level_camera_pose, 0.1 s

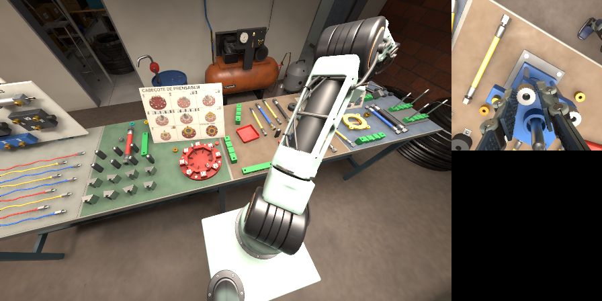R 495 494 538, 0 100 0, -51 0 -86, 29. Base. Camera 703, 0 82 58, 100 0 0
R624624384500600500449500414029 B500500500

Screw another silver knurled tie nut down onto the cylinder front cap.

R624623384500600500494500400029
